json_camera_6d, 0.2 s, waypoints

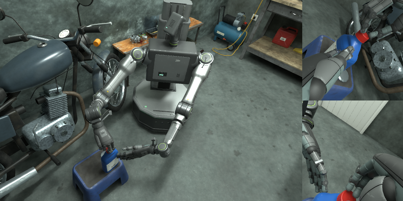R -259 286 1195, -7 71 70, 59 60 -54, 15, tips 18 40 147, 28 76 148, 7 71 146, -12 51 67, -26 49 61. L -141 279 1328, -60 -40 69, 74 -61 29, 35, tips 66 -124 88, 32 -171 115, 5 -183 121, -21 -172 116, -47 -147 101. Camera 1527, 9 -70 -70
{"right": {"position": [-0.259, 0.286, 1.195], "rotation": [0.803, -0.375, 0.463, 0.591, 0.598, -0.541], "gripper": 0.015, "thumb": [0.018, 0.040, 0.147], "index": [0.028, 0.076, 0.148], "middle": [0.007, 0.071, 0.146], "ring": [-0.012, 0.051, 0.067], "little": [-0.026, 0.049, 0.061]}, "left": {"position": [-0.141, 0.279, 1.328], "rotation": [-0.307, -0.680, -0.666, 0.737, -0.613, 0.285], "gripper": 0.035, "thumb": [0.066, -0.124, 0.088], "index": [0.032, -0.171, 0.115], "middle": [0.005, -0.183, 0.121], "ring": [-0.021, -0.172, 0.116], "little": [-0.047, -0.147, 0.101]}}

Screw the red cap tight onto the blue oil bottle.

{"right": {"position": [-0.261, 0.292, 1.203], "rotation": [0.804, -0.378, 0.458, 0.589, 0.606, -0.535], "gripper": 0.014, "thumb": [0.018, 0.042, 0.146], "index": [0.027, 0.074, 0.148], "middle": [0.008, 0.074, 0.148], "ring": [-0.013, 0.051, 0.067], "little": [-0.025, 0.049, 0.061]}, "left": {"position": [-0.142, 0.280, 1.329], "rotation": [-0.308, -0.679, -0.667, 0.738, -0.613, 0.283], "gripper": 0.035, "thumb": [0.066, -0.124, 0.088], "index": [0.032, -0.171, 0.115], "middle": [0.006, -0.182, 0.121], "ring": [-0.021, -0.172, 0.116], "little": [-0.047, -0.148, 0.101]}}
